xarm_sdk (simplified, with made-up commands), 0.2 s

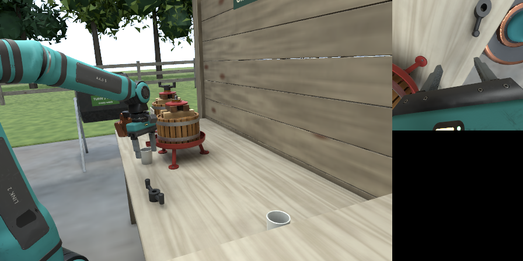R 447 143 126, 3 -9 -100, -95 -30 0, 74. Camera 2 -716 457, 61 75 -26, 77 -64 -5
arm.set_servo_cartesian([447.5, 142.9, 125.8, -179.7, -5.4, -72.4])
arm.set_gripper_position(569)

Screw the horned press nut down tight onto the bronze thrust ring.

arm.set_servo_cartesian([418.2, 72.9, 108.0, -180.0, -1.1, -81.9])
